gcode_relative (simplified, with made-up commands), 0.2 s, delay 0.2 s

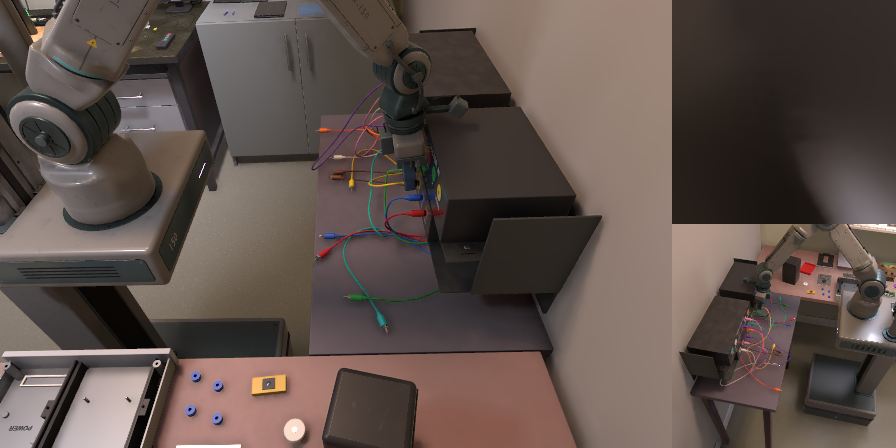R 585 71 934, 13 0 -99, 2 -100 0, 11. Base. Camera 477 -540 1427, -4 71 -70, 100 1 -4

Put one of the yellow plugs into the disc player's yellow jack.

G91 G1 X-1.4 Y0.4 Z-0.1 A0.0 B0.0 C0.0 S26.1
M100 (base) 0.6 0.0 0.0
